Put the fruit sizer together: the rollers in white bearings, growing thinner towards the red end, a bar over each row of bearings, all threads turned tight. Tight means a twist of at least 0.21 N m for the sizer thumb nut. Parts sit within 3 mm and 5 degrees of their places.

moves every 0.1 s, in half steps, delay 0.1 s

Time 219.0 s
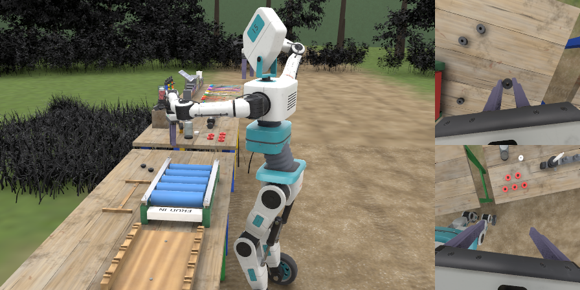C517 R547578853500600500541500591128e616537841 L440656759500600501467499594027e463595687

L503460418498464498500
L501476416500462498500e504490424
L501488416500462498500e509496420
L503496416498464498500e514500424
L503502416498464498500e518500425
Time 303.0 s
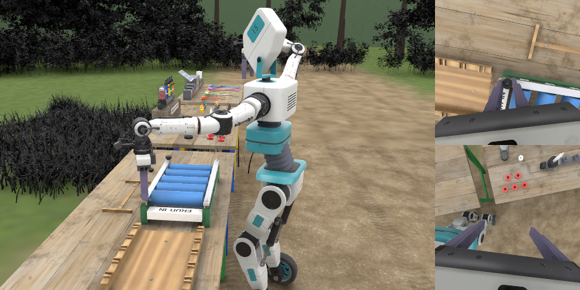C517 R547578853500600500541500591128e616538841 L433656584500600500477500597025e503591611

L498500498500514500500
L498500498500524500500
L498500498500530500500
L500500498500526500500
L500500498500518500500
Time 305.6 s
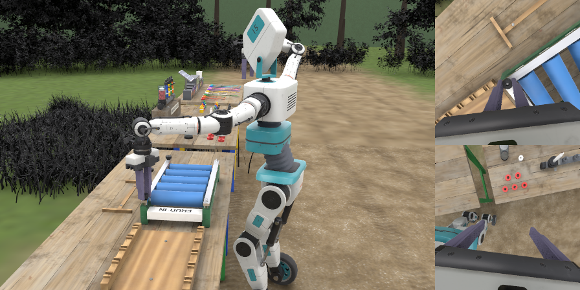C517 R547578853500600500541500591128e616538841 L433656584500600500554500584025e503590611

hold
L500500500500514500500
L500500500500522500500
L500500500500518500500
hold
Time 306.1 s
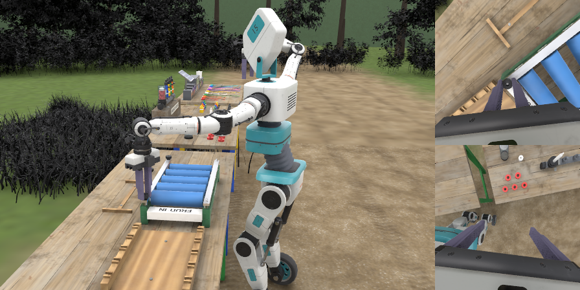C517 R547578853500600500541500591128e616538841 L433656584500600500561500579025e503591611

hold
L500500500500502500514
hold
hold
hold
hold
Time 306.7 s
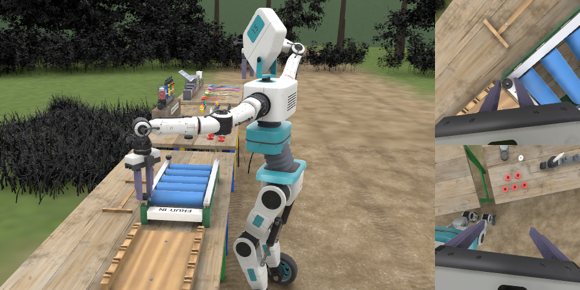C517 R547578853500600500541500591128e616538841 L433656583500600500563500578039e503591611

hold
L500496500
L500476500
L498454506500496500505
L497450530500484500500
L494458554500472500500
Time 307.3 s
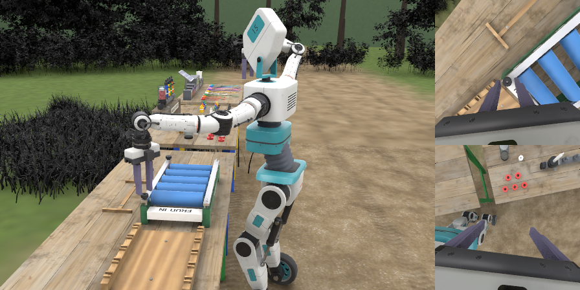C517 R547578853500600500541500591128e616538841 L433649585500600500561500579039e503591611

L492476566500466500500
L492494570500464500500
L492500572502462500500
L490500572502462500500
L490500572502462500500
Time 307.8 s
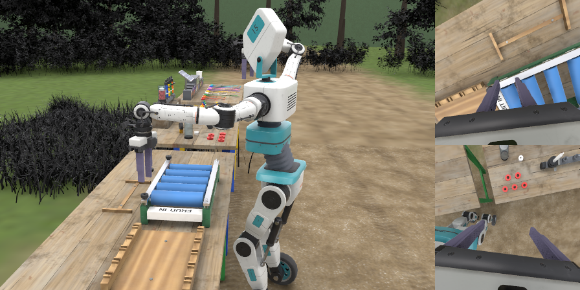C517 R547578853500600500541500591128e616538841 L431645604500600499532501595044e505584610

L490500570502462500500
L490500570502462500500
L490502572502462500500
L490502572500462500500
L490500570500462500500
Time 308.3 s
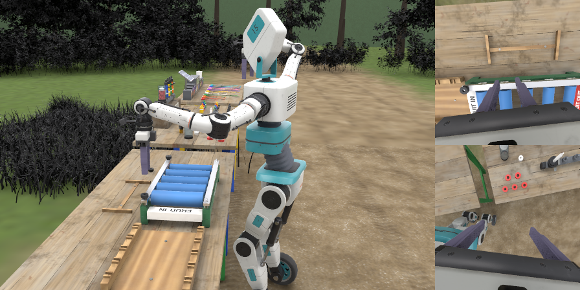C517 R547578853500600500541500591128e616538841 L428645622500600500499500600044e501594612

L490500570502462500500e471528523
L492500570502462500500e473514521
L492500572500462500500e471510523
L490502572500462500500e471512525
L490502572502462500500e471506525
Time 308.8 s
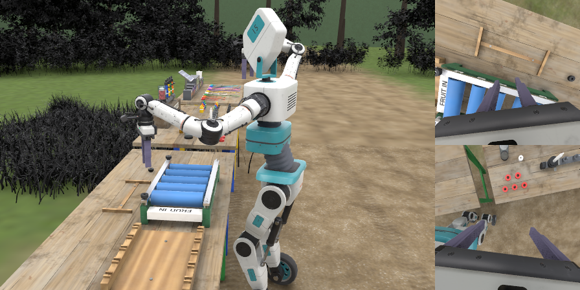C517 R547578853500600500541500591128e616537841 L425645644500600499460501592044e493601619

L490500570502462500500e471498525
L490500570502462500500e471498527
L490500572502462500500e471500529
L490500572500462500500e471492529
L490500570500462500500e471492531
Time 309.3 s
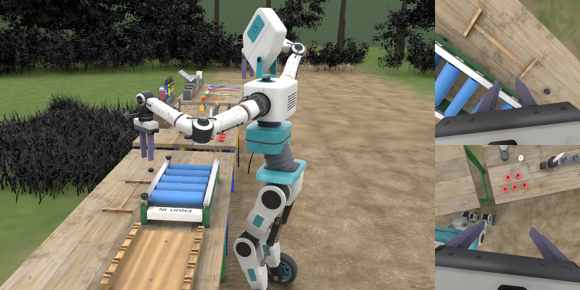C517 R547578853500600500541500591128e616537841 L423645663500600500430500571044e485602626

L490500570502462500500e469494535
L492502570502462500500e469494537
L490500570500462500500e471494539
L490500572500462500500e471490541
L490500572500462502500
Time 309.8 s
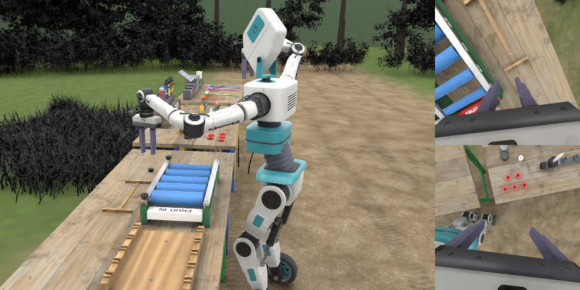C517 R547578853500600500541500591128e616538841 L420645683501600500409501541044e476600637

L490502570500462502500e475498545
L492510570502462500500e477492543
L490518570502462500500
L490530570500464500500
L490546570500464500500
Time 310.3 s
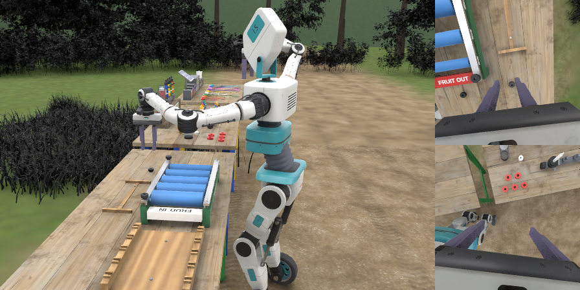C517 R547578853500600500541500591128e616537841 L418647701500600500400500509044e469599650

L492568560500468502500
L493582546500476502500
L495580528502484502500
L498568514502492502500
L500548506
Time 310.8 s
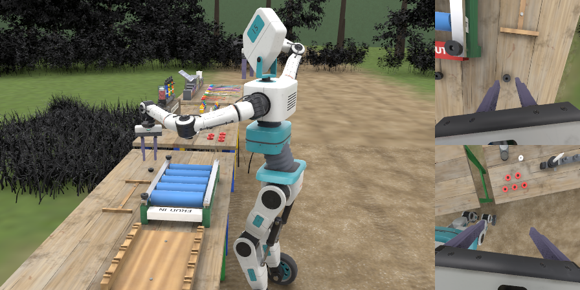C517 R547578853500600500541500591128e616537841 L416667716500600500402500482044e467607661

L500530502500500500500
L500514500
hold
hold
L502518502
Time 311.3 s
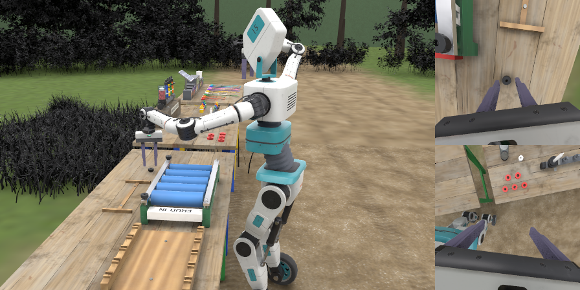C517 R547578853500600500541500591128e616537841 L416673716500600500402500482044e467610662

L504536504
L504536502e502508500
L502524500
L500510500
L500504500
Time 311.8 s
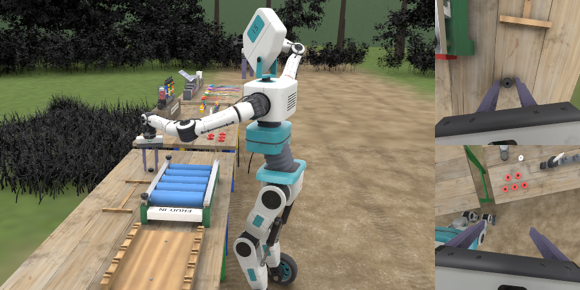C517 R547578853500600500541500591128e616538841 L417680717500600500402500482044e468612662

hold
L500500500500500500460
L500500500500500500460
L500500500500500500460
L500500500500500500466
hold
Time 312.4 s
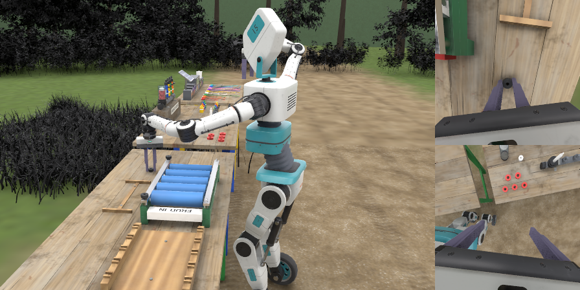C517 R547578853500600500541500591128e616538841 L416680717500600500402500482025e468612662

hold
L500496500
L500474500
L500448500
L502424496
L506406490500498500500
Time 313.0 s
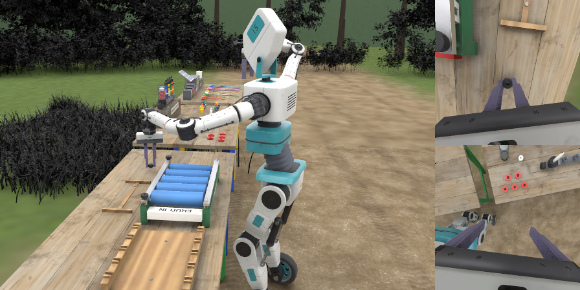C517 R547578853500600500541500591128e616538841 L417672717500600500402500482025e467610662

L513402476500494500500
L523408459500490498500e505460458
L532424441500488498500e514468442
L542444423500484498500
L547468412500482498500
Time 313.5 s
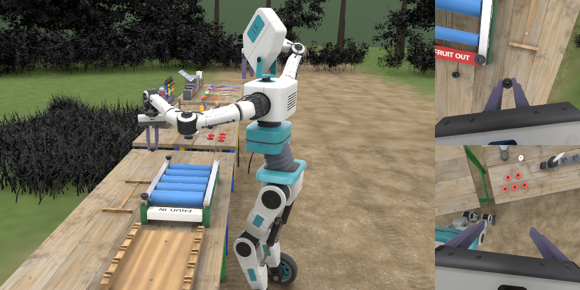C517 R547578853500600500541500591128e616537841 L422648706499600500404499474025e468601652

L551486406500482498500
L551496404500480498500
L551500404500480498500
L553502404500480498500
L551500406500480498500
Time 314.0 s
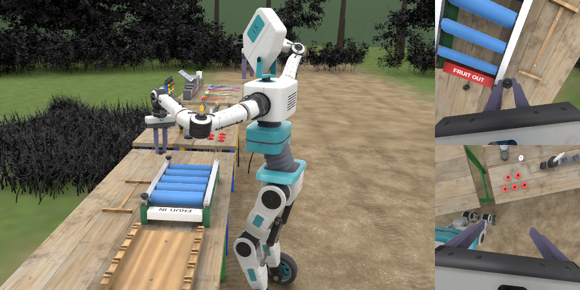C517 R547578853500600500541500591128e616537841 L436645680499600501410499456025e483598627

L551500406500480498500
L551500404500480498500
L551500404500480498500
L551500406500480498500e595450459
L551500406498480500500
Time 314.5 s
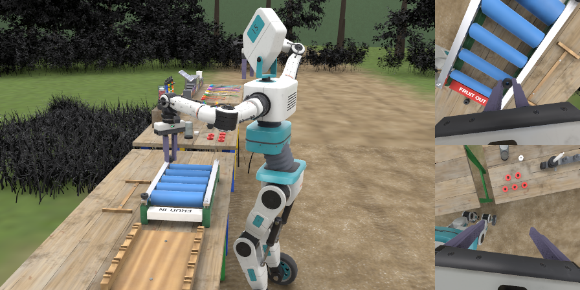C517 R547578853500600500541500591128e616537841 L451645653500600501420500440025e508586609

L551500404498480500500
L551500404500480498500
L551500404500480500500
L551500404500480500500e582474499
L551500406500480500500e574482504
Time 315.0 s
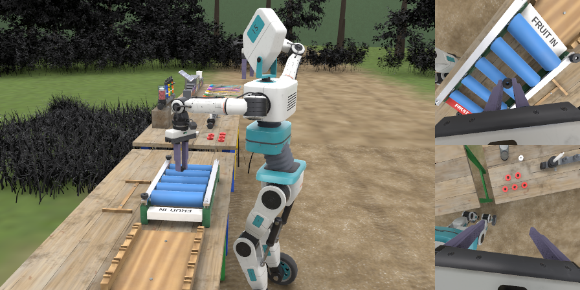C517 R547578853500600500541500591128e616538841 L465645627500600500433500425025e534573604

L549500406498480500500e566486506
L551500404498480498500
L551500404498480498500
L549502406498480500500
L549504408500482500500
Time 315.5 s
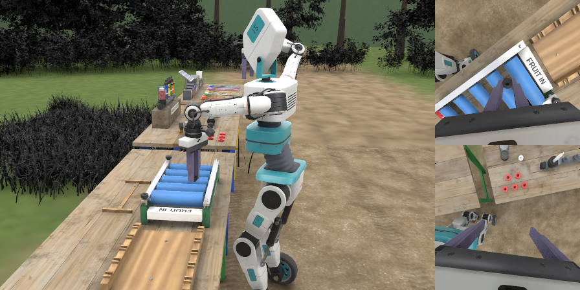C517 R547578853500600500541500591128e616538841 L478645603500600500448500415025e552569605

L547506412500482500500
L540510427498484500500
L530514443498488498500e510510500
L519516461498492498500
L509518480
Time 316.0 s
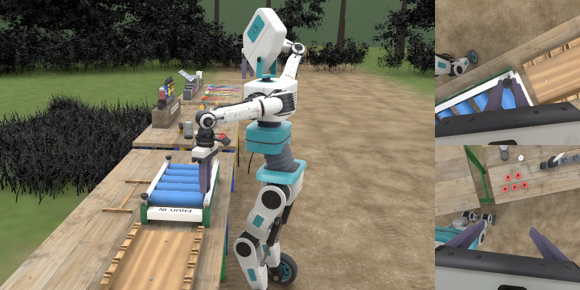C517 R547578853500600500541500591128e616538841 L490648580500600501462501407025e559570607

hold
hold
L500500500
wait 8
L500502500
L500506502
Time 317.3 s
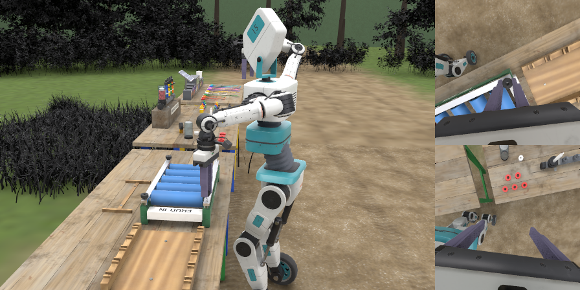C517 R547578853500600500541500591128e616537841 L491650579500600500463500407025e559571606

L500510502
L500512500
L500512500
L500510500
L500510500
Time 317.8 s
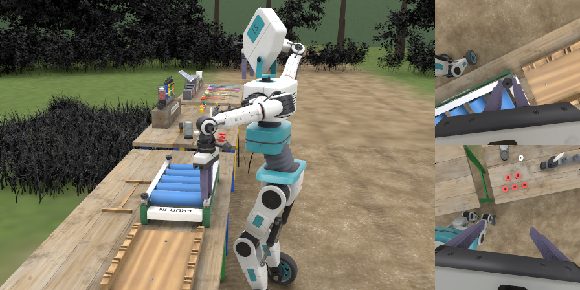C517 R547578853500600500541500591128e616537841 L491652579500600500463500407025e559571606

L500510500
hold
hold
L500502500500524500500
L500502500500554500500
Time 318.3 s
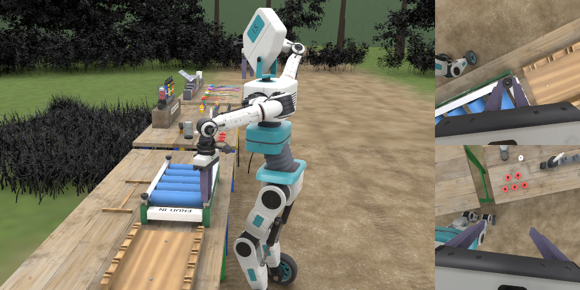C517 R547578853500600500541500591128e616537841 L491654579500600500463500407025e559572606

L500502500500578500500
L500502500500596500500
L500502498500604500500e506520498
L500502498500606500500
L500502498500606500500
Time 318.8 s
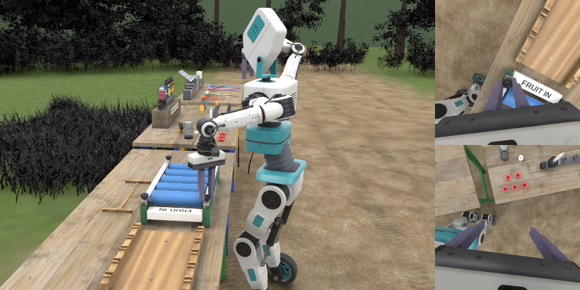C517 R547578853500600500541500591128e616538841 L491654579500600500409500458025e560574606

L500502498500604500500
L498502498500604500500
L498502498500604500500
L498502498500604500500e502516498
L498502498500604500500
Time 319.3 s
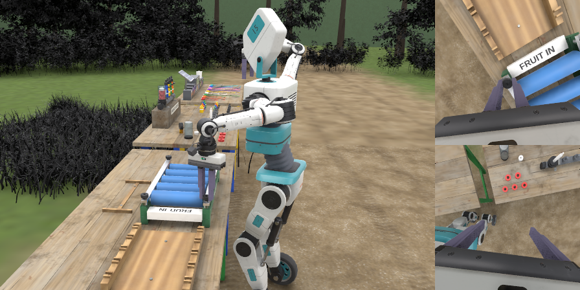C517 R547578853500600500541500591128e616538841 L491654579500600500415500553025e560577605

L498502498500604500500
L498502500500604500500
L498502500500604500500
L498502500500604500500e500516498
L498502500500604500500
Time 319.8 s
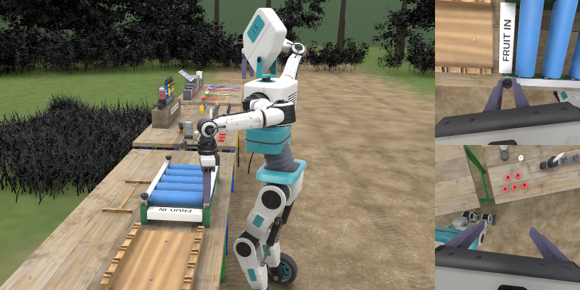C517 R547578853500600500541500591128e616537841 L491654579500600500499500600025e561579605

L498502500502604500500
L498502500500604500500
L498502500500604500500
L498502500500604500500
L498502500500604500500e496508498
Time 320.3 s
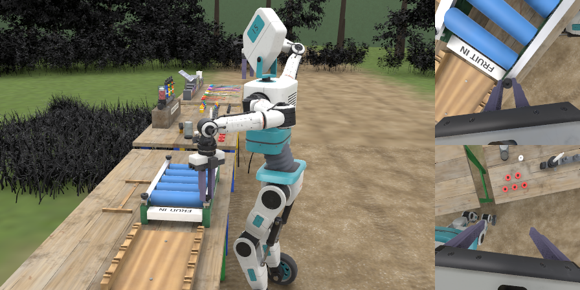C517 R547578853500600500541500591128e616537841 L491654579500600500583500555025e561581605

L498502502500604500500
L498502502500604500500
L498502502500604500500
L500502502500602500500e498512498
L500502500500586500500
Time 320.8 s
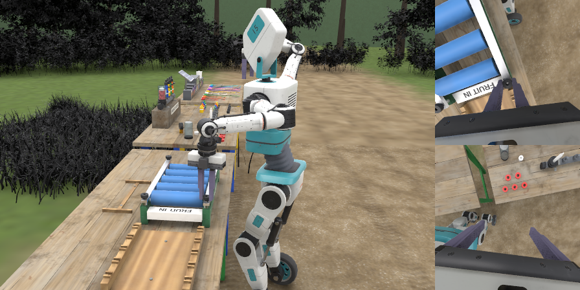C517 R547578853500600500541500591128e616538841 L491654579500600500592500460025e561583605

L500502500500564500500
L500502500500536500500
hold
hold
L500502500500500500512
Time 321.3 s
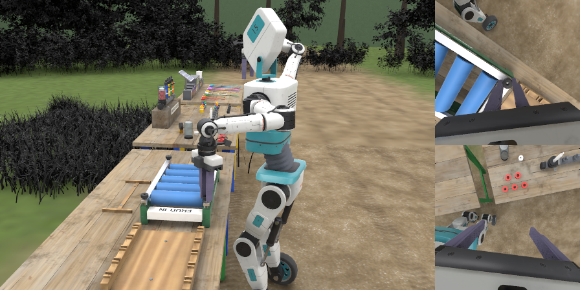C517 R547578853500600500541500591128e616537841 L491654579500600500561500421025e561584605

hold
hold
hold
L500502500500494500500
L500500500500472500500
L500500500500446500500
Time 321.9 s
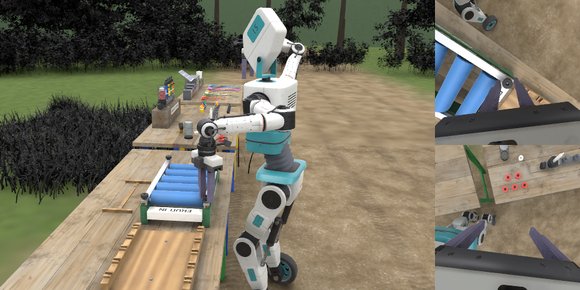C517 R547578853500600500541500591128e616537841 L491655579500600500562501422037e561584605

L500500500500420500500
L500500500500400498500e498496500
L500498500500392498500
L500498500500390500500
L500500500500390500500e500498500
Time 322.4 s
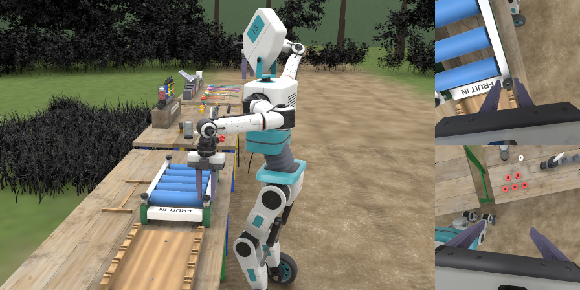C517 R547578853500600500541500591128e616538841 L491655579500600500599500489037e561583605

L500500500500392500500
L500502500500392500500
L500500500500390500500
L500500500500390500500e498494500
L500500500500392500500
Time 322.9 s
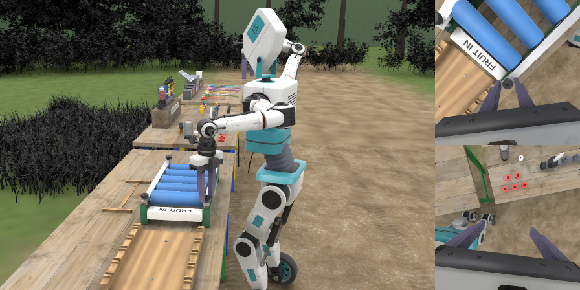C517 R547578853500600500541500591128e616538841 L491655579500600500559500581037e561581605

L500500500500392500500
L500500500500392500500e498494500
L500500500500390500500
L500500500502390500500
L500500500502392500500e498494500
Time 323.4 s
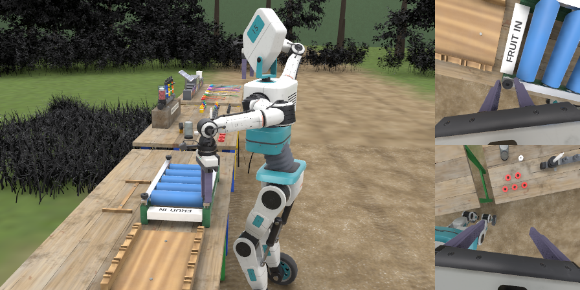C517 R547578853500600500541500591128e616538841 L491655579500600500460500592037e561579605

L500500500500392500500
L500500500500390500500
L500500500500390500500e498496500
L500500500500392500500
L500500500500392500500
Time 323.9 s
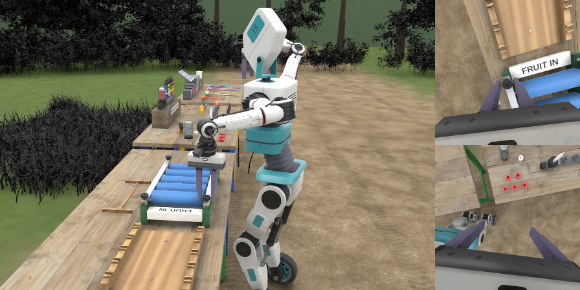C517 R547578853500600500541500591128e616538841 L491655579500600500401500511037e560577605

L500500500500390500500
L500500500500392500500
L500500500500392500500
L500500500500394500500e500492502
L500500500500410500500
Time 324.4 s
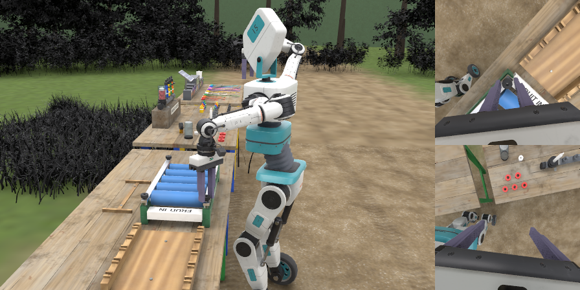C517 R547578853500600500541500591128e616538841 L491655579500600500440500420037e559572606

L500500500500432500500
L500500500500464502500
L500500500500488502500
L500500500500498500500
L500500500500502500463
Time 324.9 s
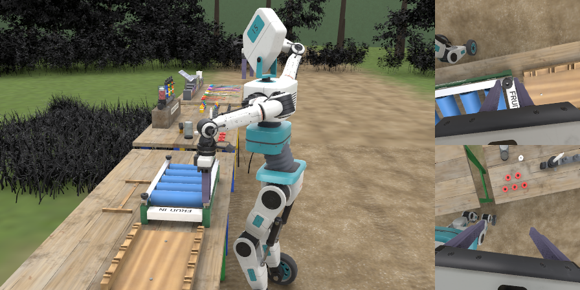C517 R547578853500600500541500591128e616538841 L491655579500600500488500401037e559571606

L500500500500502500500
hold
hold
hold
hold
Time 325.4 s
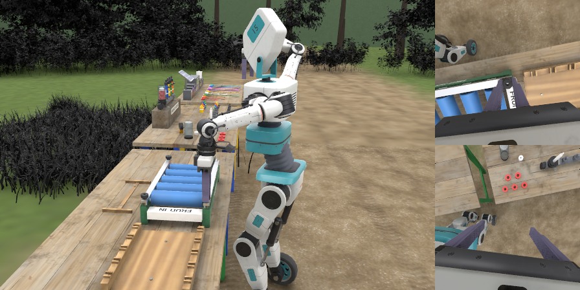C517 R547578853500600500541500591128e616538841 L491655579500600500488500401025e559571606

L500500500500504500500
L500500500500526500500
L500500500500554500500
L500500500500580500500
L500500500500600500500
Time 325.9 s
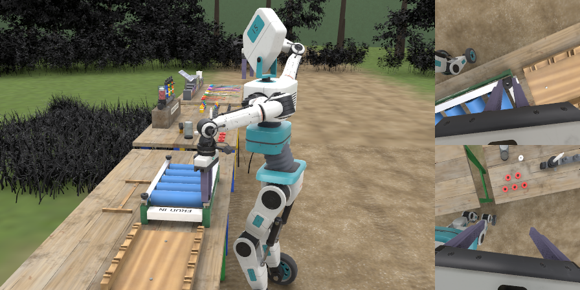C517 R547578853500600500541500591128e616538841 L491655579500600500460500409025e559572606

L500500500500608500500e506518498
L500500500500608500500
L500500500500608500500
L500500500500610500500
L500500500500610500500
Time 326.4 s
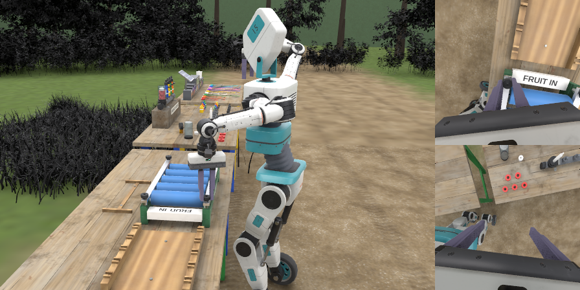C517 R547578853500600500541500591128e616537841 L491655579500600500401500487025e560576605

L498500500500608500500e502516498
L498500500500608500500
L498500500500610502500
L498500500500610502500
L498500500500610500500
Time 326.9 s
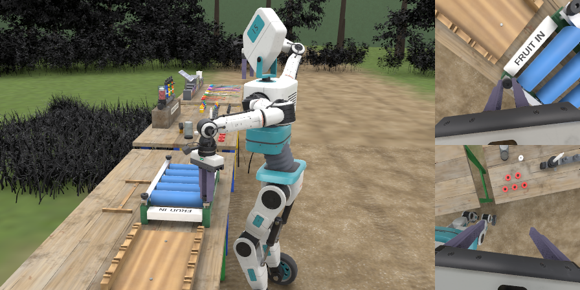C517 R547578853500600500541500591128e616537841 L491655579500600500439500579025e561578605

L498500500500608500500e504512500
L498500500500608502500
L498500500500610500500
L498500500500610500500
L498500500500608500500
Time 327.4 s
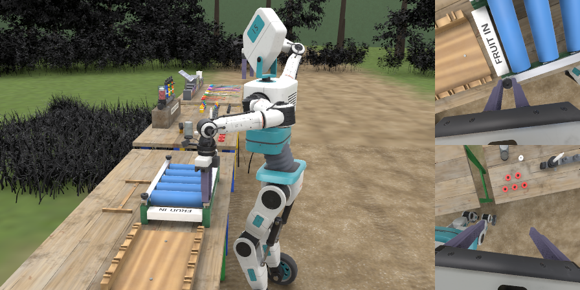C517 R547578853500600500541500591128e616537841 L491655579500600500538500592025e561581605

L498500500500608500500e498512498
L498500500502610500500
L498500500502610500500
L498500500500610500500
L498500500500610500500
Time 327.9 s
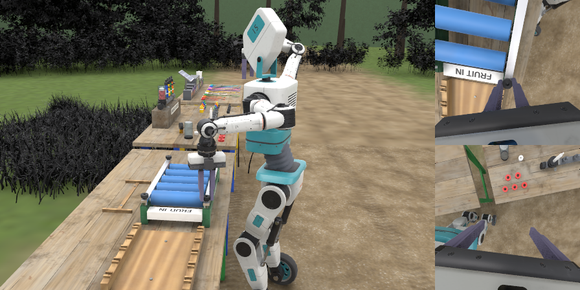C517 R547578853500600500541500591128e616537841 L491655579500600500599500514025e561582605

L498500500500608500500e502510500
L498500500500606500500
L500500500500590500500
L500500500500568500500
L500500500500536500500
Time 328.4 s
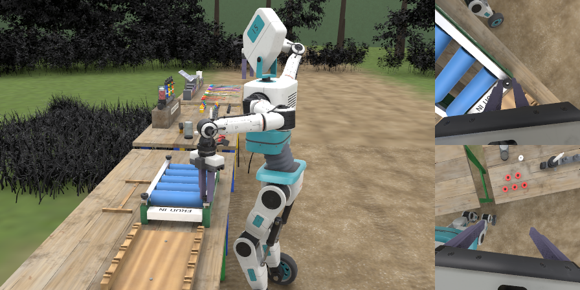C517 R547578853500600500541500591128e616538841 L491655579500600500574500432025e561584605

L500500500500512500500
hold
hold
L500500500500498500512
hold
L500500500500500500500
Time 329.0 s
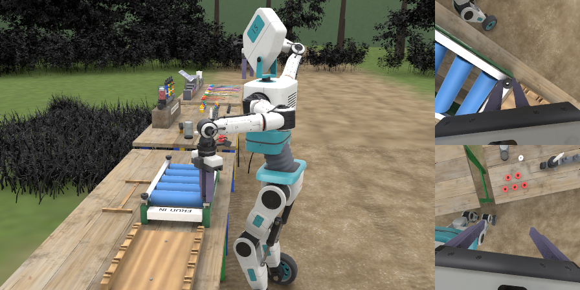C517 R547578853500600500541500591128e616537841 L491655579500600500562500421025e561584605

hold
L500500500500496500500
L500500500500474500500
L500500500500446500500e500502500
L500500500500420500500
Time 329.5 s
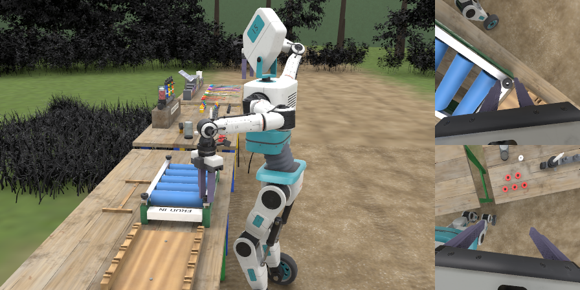C517 R547578853500600500541500591128e616537841 L491655579500600500568500427037e561583605

L500500500500400500500
L500500500500392500500e500498500
L500500500500392500500
L500500500500392500500
L500500500500390500500
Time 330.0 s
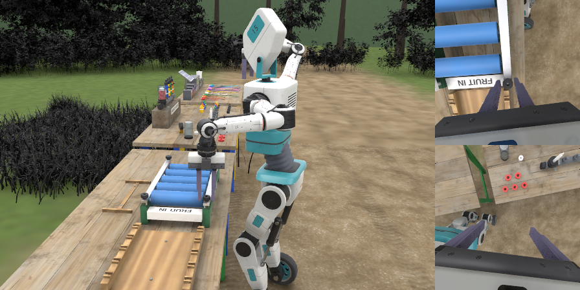C517 R547578853500600500541500591128e616538841 L491655579500600500600500499037e561583605

L500500500500390500500e500498500
L500500500500392500500
L500500500500392500500
L500500500502390500500
L500500500502390500500
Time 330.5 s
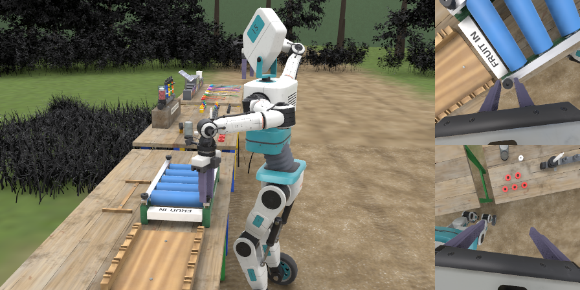C517 R547578853500600500541500591128e616537841 L491655579500600500542500591037e561581605

L500500500500392500500e498496500
L500500500500392500500
L500500500500390500500
L500500500500390500500
L500500500500392500500e498494500
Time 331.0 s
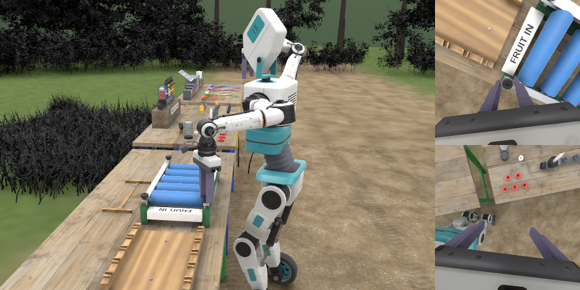C517 R547578853500600500541500591128e616538841 L491655579500600500442500581037e561579605

L502500500500392500500
L500500500500392500500
L500500500502390500500e498496500
L500500500502390500500
L500500500500392500500
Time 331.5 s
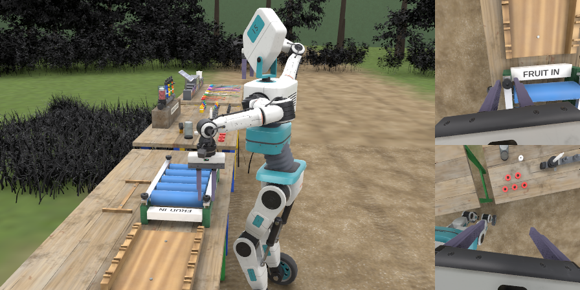C517 R547578853500600500541500591128e616538841 L491655579500600500400500491037e560576605

L500500500498392500500
L500500502500390500500
L500500500500394500500e500492502
L500500498500412500500
L498500500500434500500
